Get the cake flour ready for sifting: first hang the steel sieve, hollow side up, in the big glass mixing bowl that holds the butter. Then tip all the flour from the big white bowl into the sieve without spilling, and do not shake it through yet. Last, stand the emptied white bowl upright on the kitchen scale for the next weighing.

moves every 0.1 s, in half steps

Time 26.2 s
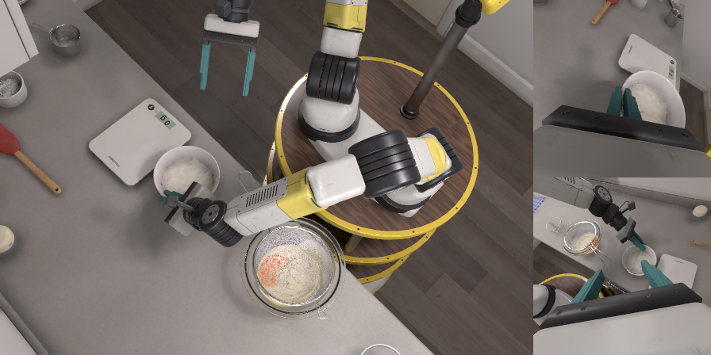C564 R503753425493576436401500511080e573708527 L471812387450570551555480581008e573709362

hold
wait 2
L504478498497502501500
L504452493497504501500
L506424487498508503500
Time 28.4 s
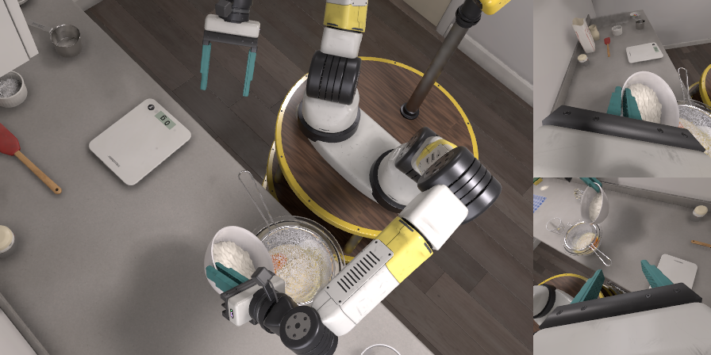C564 R503753425493576436401500511080e574708527 L501766329442560556581531550007e602702350

hold
hold
hold
hold
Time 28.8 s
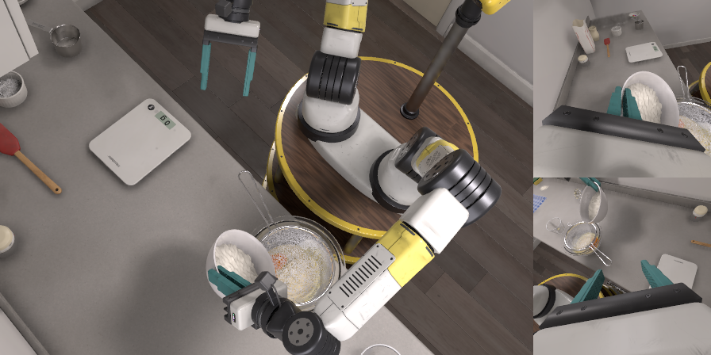C564 R503753425493576436401500511080e574708527 L502766328442559556581532550007e602703349

hold
hold
L501496503
hold
L503496502
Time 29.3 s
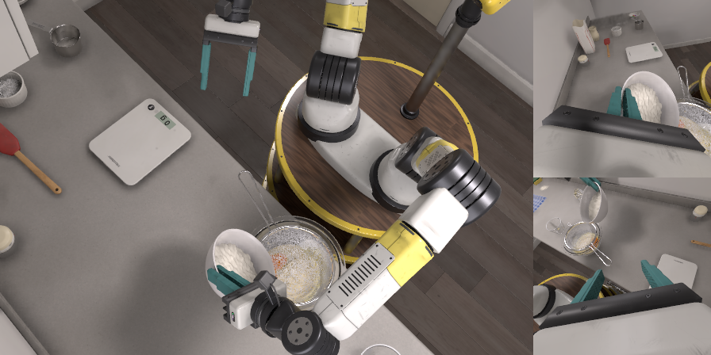C564 R503753425493576436401500511080e574708527 L501766328442559556581532550007e602703349

hold
hold
L511492502498500506500
L521486504496500514500
L532482506492498523500
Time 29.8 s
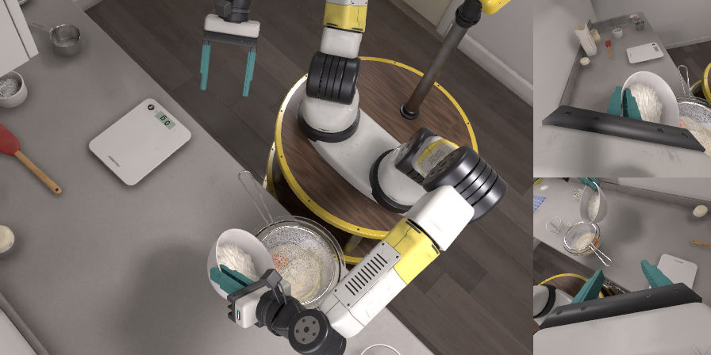C564 R503753425493576436401500511080e574708527 L503765328439557555579537549007e605701351

L538480508490500530500
L540478512489500531500
L539480513489500531500
L539482513490502530500
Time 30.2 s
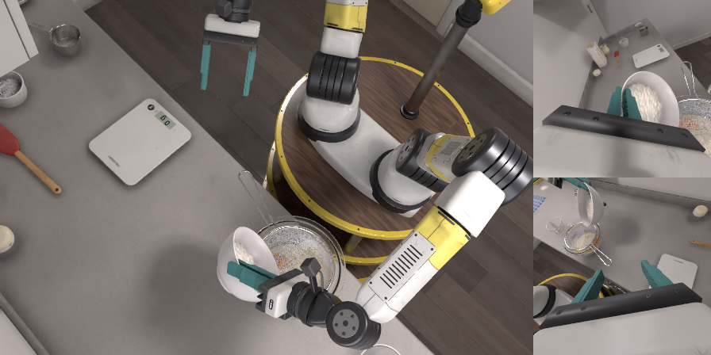C564 R503753425493576436401500511080e574708527 L511761331426545549567559546007e616695357

L537484512492502528500
L535486513493500526500
L535486513492500523500
L533488512492502523500
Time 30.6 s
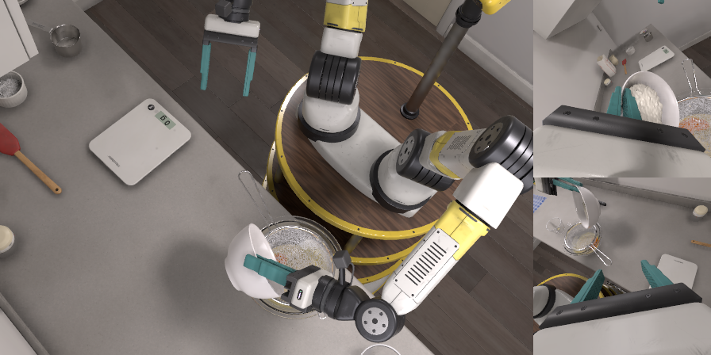C564 R503753425493576436401500511080e573708527 L517759333419534547555573541007e623692361

L531488511492502523500
L530490512493502522500
L532490513493502522500
L533490512494500524500
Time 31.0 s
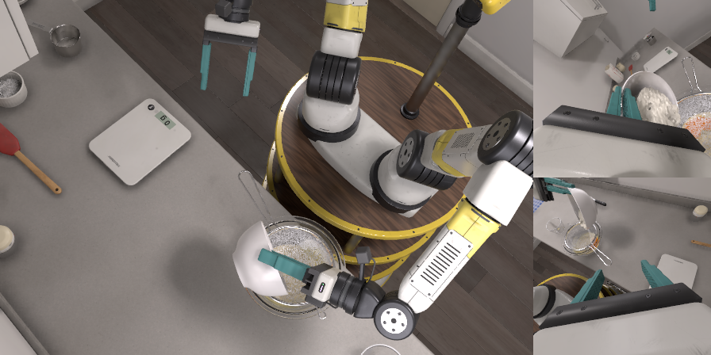C564 R503753425493576436401500511080e573708527 L524757335414523546542584536007e626691363

L535492513494500524500
L535492513492502523500
L533492512492502523500
L533494512495500523500
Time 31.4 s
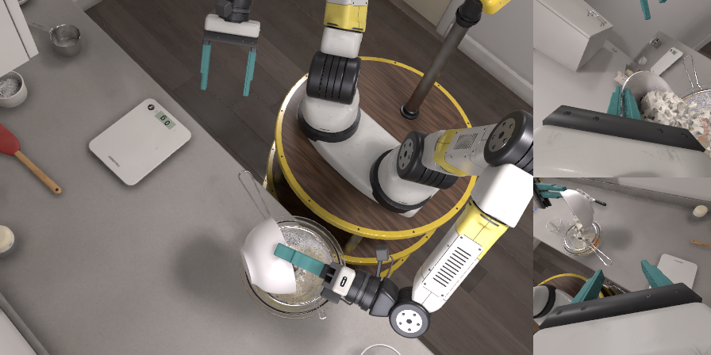C564 R503753425493576436401500511080e573708527 L531755337411510545526592530007e629691363

L535494513495500523500
L536494514492502523500
L536494514492502523500
L535496513492500523500
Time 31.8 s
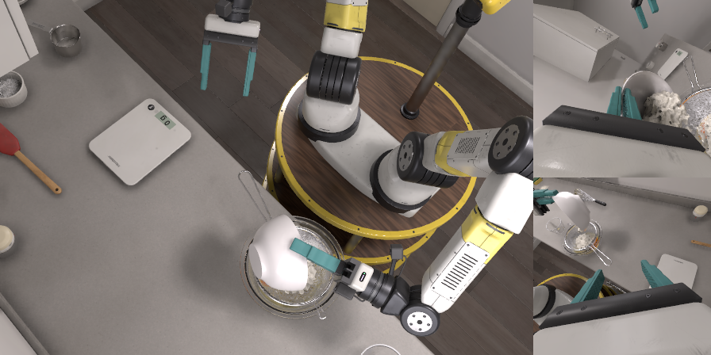C564 R503753425493576436401500511080e573708527 L539754340411496545508597524007e631692361

L536496514492500523500
L536496514492500523500
L536498514491502525500
L538500515493502526500
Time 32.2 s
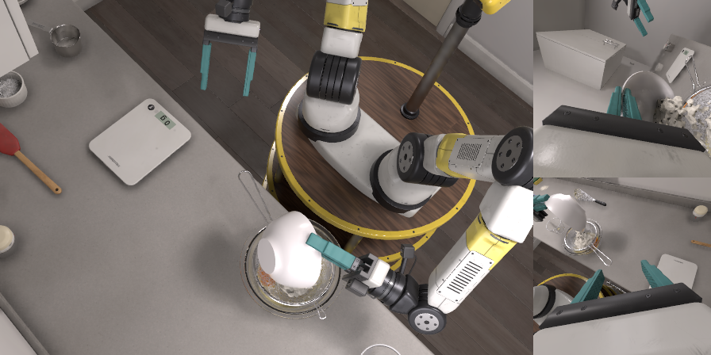C564 R503753425493576436401500511080e573708527 L547754343412483545490598518007e632695357

L539502513493500526500
L541504514492500528500
L541506517490502530500
L541508517489502531500
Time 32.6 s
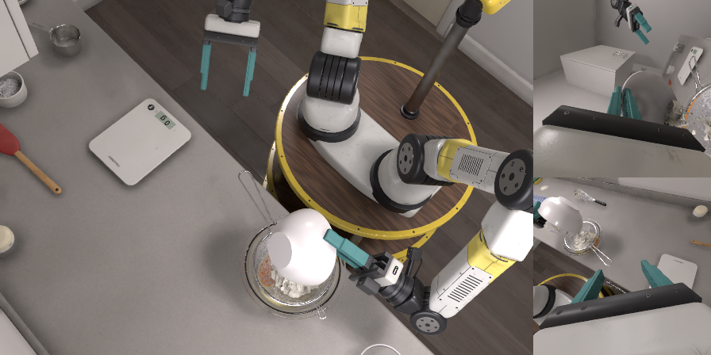C564 R503753425493576436401500511080e573708527 L555756346417469547470595512007e635700349

L540510516489500531500e520538451
L541514514490500530500e528544449
L539514513490500527500e533548452
L530512512492500523500e531542460
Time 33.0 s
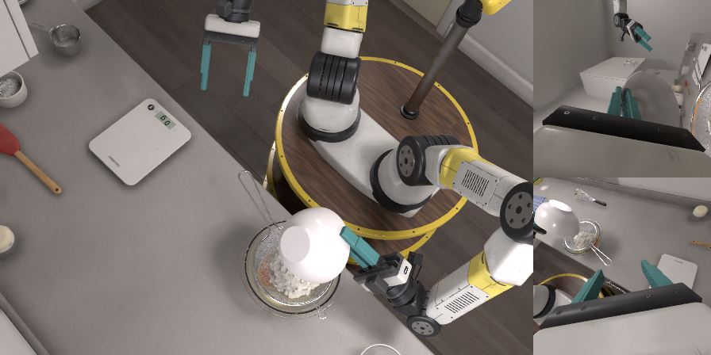C564 R503753425493576436401500511080e573708527 L564759349426455549451587505007e640709339

L522508510492500519500e522534469
Le511520483
L503500502
hold
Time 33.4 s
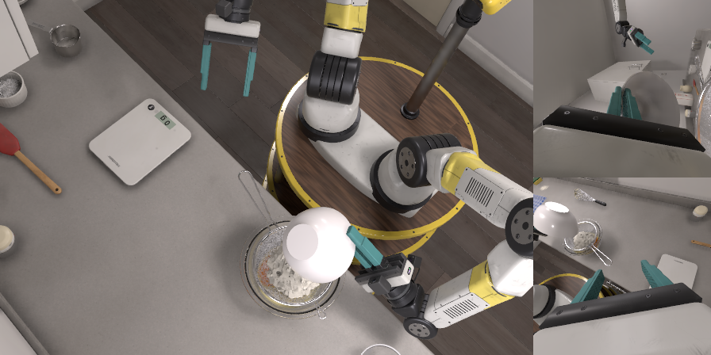C564 R503753425493576436401500511080e573708527 L567760350429451551444583502007e643713335

L501498503501500503500
hold
hold
L501498503498500503500
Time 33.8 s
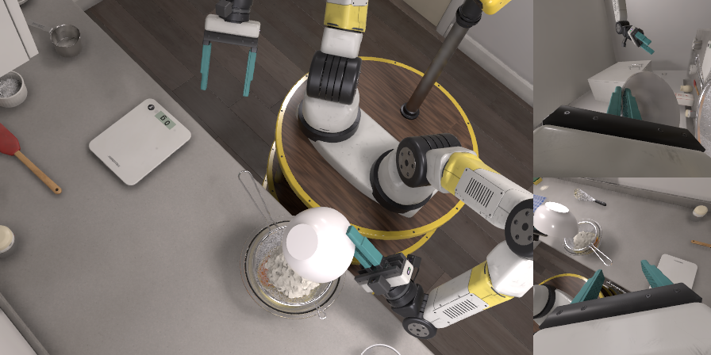C564 R503753425493576436401500511080e573708527 L567760350429451551444583502007e643713335

hold
hold
L503496502
hold
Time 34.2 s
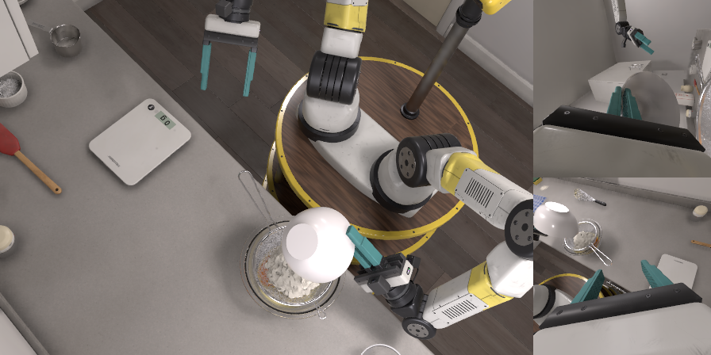C564 R503753425493576436401500511080e573708527 L567760350430451551443582501007e643713335

hold
hold
hold
hold
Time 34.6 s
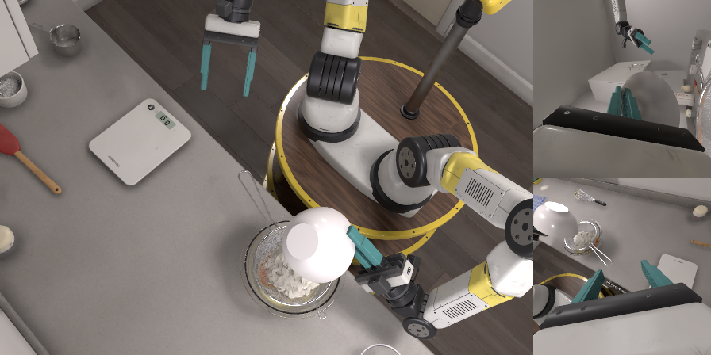C564 R503753425493576436401500511080e573708527 L567760350430451551443582501007e643713335

hold
hold
hold
L491492499503498495500
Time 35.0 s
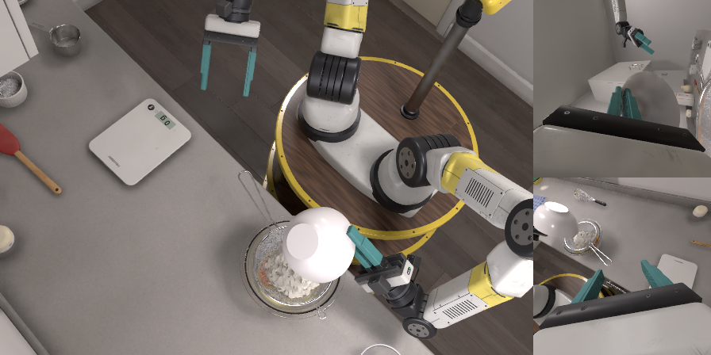C564 R503753425493576436401500511080e573708527 L567760350430451551443582501007e643713335

L481486497506498487500e505478522
L468480494508496481500e507466538
L462476489509494475500e495454552
L455474488512494470500e483446563
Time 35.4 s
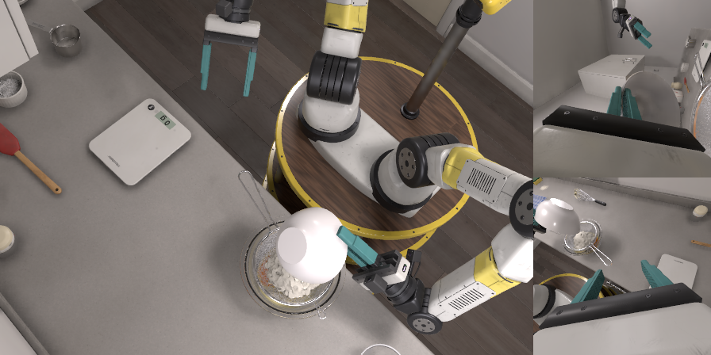C564 R503753425493577436401500511080e573708527 L560757348421460546457590505007e643706343

L450474489513494468500
L445476493514492471500
L438478500514490471500
L431480508515490469500
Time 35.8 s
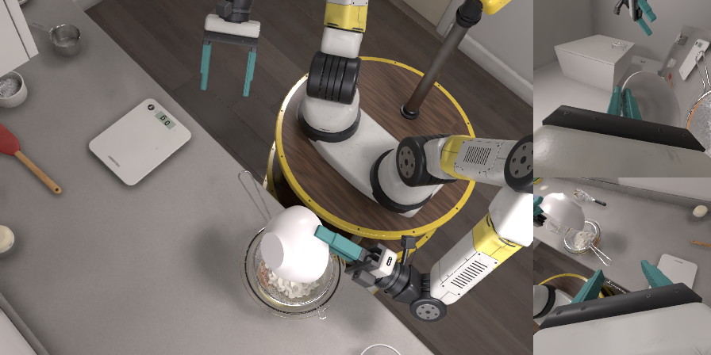C564 R503753425493577436401500511080e573708527 L547752346411476538480597513007e638695358

L425482513514490471500
L421488516516488472500
L419494519517488470500
L421498523517488470500
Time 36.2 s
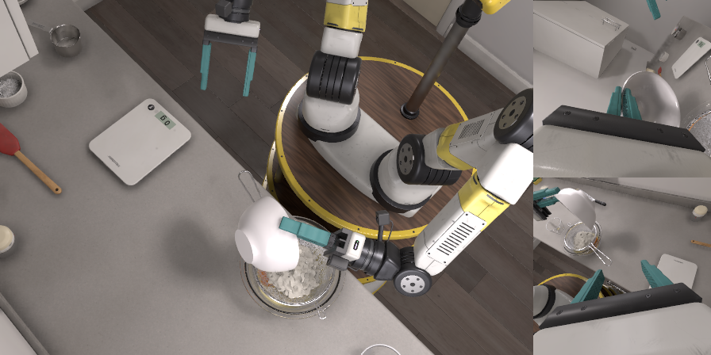C564 R503753425493577436401500511080e573708527 L530750349404494529502597524007e632687373

L425500523517486473500
L432502528517486473500
L436504530517488473500
L439508532519488474500
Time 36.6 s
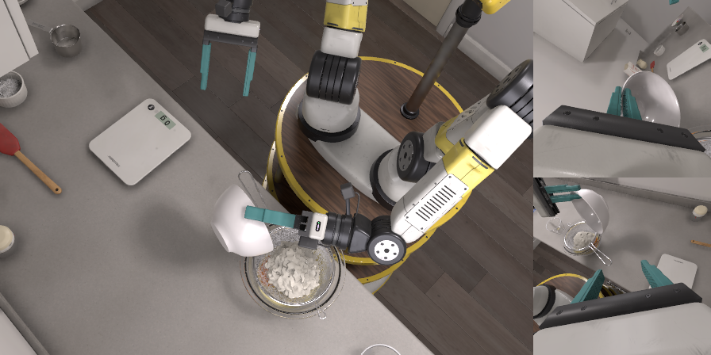C564 R503753425493576436401500511080e573708527 L514751355403512520519590538007e630684384

L441510533520486473500
L441510533522486474500
L442510534521486475500
L442514534521488475500
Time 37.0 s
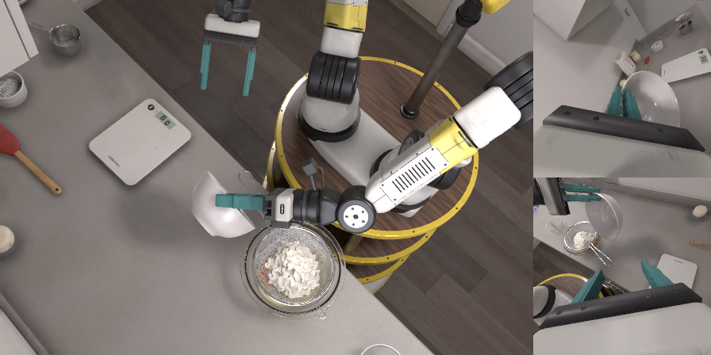C564 R503753425493576436401500511080e573708527 L500754362405529514532578554007e628684387

L443516537522488476500
L444518538524486477500
L446520539524486477500
L450520537523488479500
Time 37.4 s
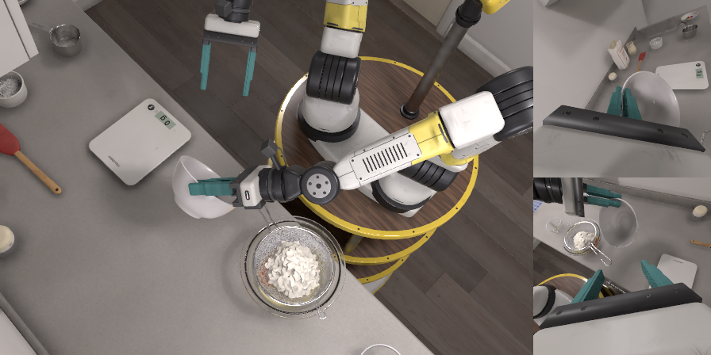C564 R503753425493576436401500511080e574708527 L487759370411544511539560570007e623685379

L455518533521490483500
L458518532520490484500
L458520532521488485500
L457524537523488484500
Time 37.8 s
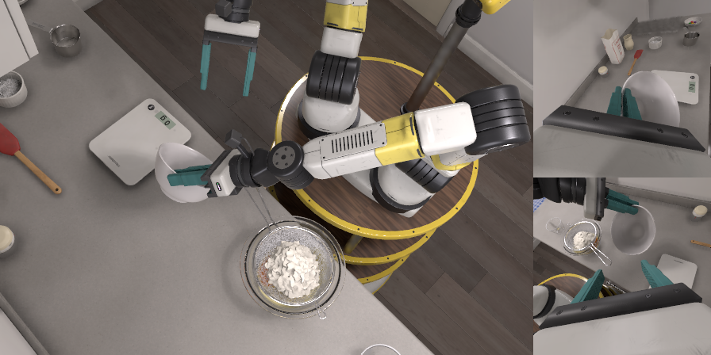C564 R503753425493576436401500511080e574708527 L476764377417554512539543581007e612688374

L455530540524488482500e428504534
L452536545527486480500e422510533
L452540548529484481500e421514530
L451544549528484482500e422520528
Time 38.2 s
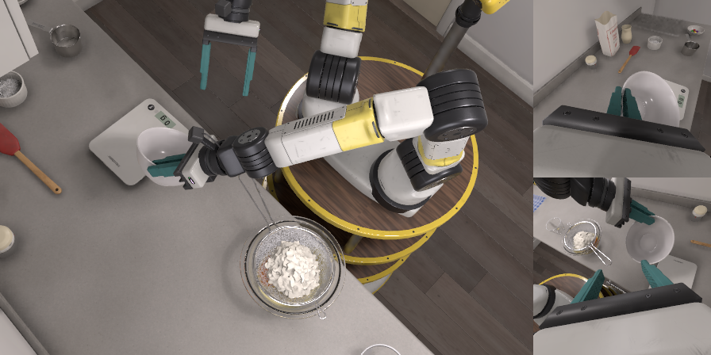C564 R503753425493576436401500511080e574708527 L465772386424563516536520591007e596690381

L452548552530486484500e421526523
L454552553530486484500e421530518
L454554553530486486500e424536515
L454558556530486486500e424540510
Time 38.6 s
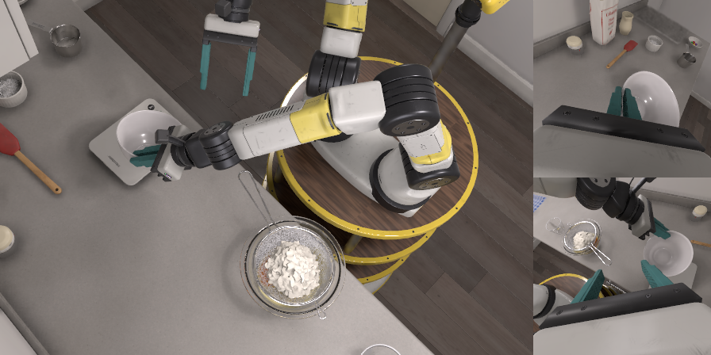C564 R503753425493576436401500511080e574708527 L455783397430568521528499596007e579696386

L456560557529486488500e427546505
L459560552528488490500e432546501
L469546540523490491500e446540499
L480530527516494494500e463530498
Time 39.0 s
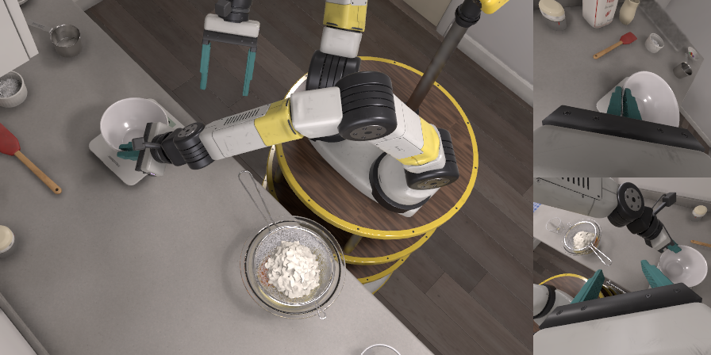C564 R503753425493576436401500511080e574708527 L445797408434569529517476596007e565705388

L493512515508496498500e481516497
Le493506496
hold
hold
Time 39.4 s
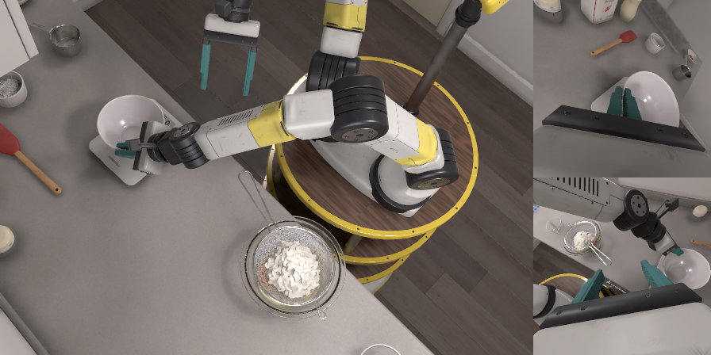C564 R503753425493576436401500511080e574708527 L443800411434569530514472595007e563707388

L503496499503500499500
hold
L503506499503500499500
L504524500502500497500
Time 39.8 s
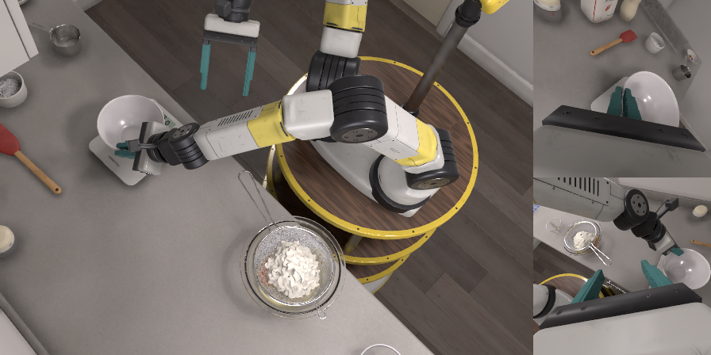C564 R503753425493576436401500511080e574708527 L443801411435569531514471595007e562707387

L503532502
L502526501
L503518499500500500539
hold
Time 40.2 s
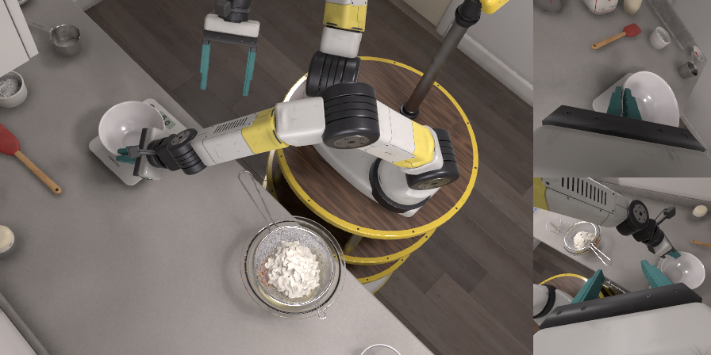C564 R503753425493576436401500511080e574708527 L443807411436570530513471595007e560710386

hold
hold
hold
hold
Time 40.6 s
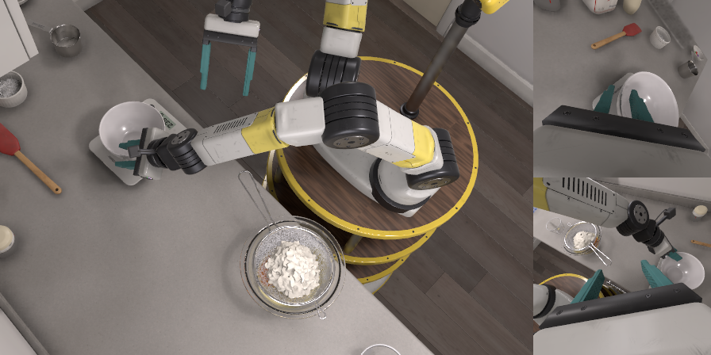C564 R503753425493576436401500511080e574708527 L443807411436570531513471595045e560710386

hold
hold
hold
hold
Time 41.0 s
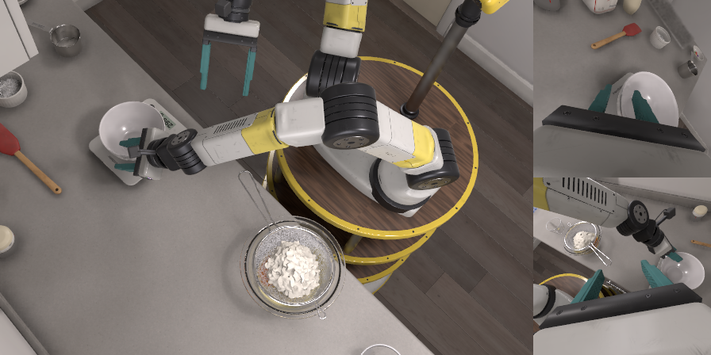C564 R503753425493576436401500511080e574708527 L443807411436570531513471595046e560710386

hold
hold
L504498498
hold
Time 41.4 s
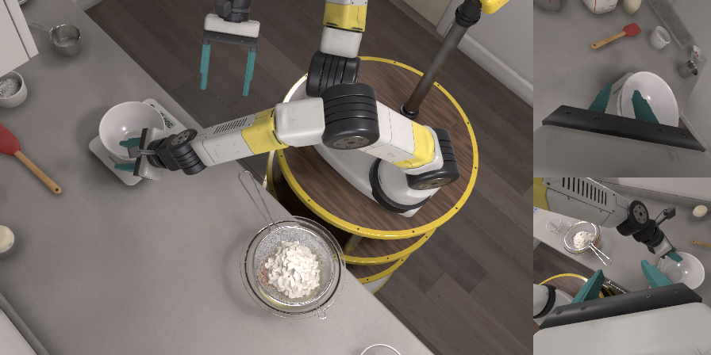C564 R503753425493576436401500511080e574708527 L443807411436570531513471595046e560710386

hold
hold
L511480498
L519458493500500500504
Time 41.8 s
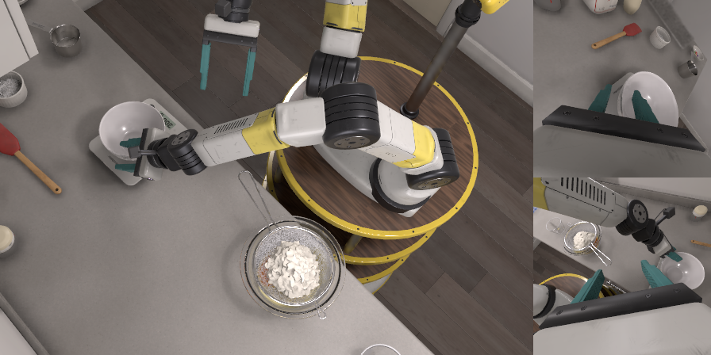C564 R503753425493576436401500511080e574708527 L443806411436570531513471595046e561709386

L526434489
L531418485500500500524
L534410484
L532412487500500500531
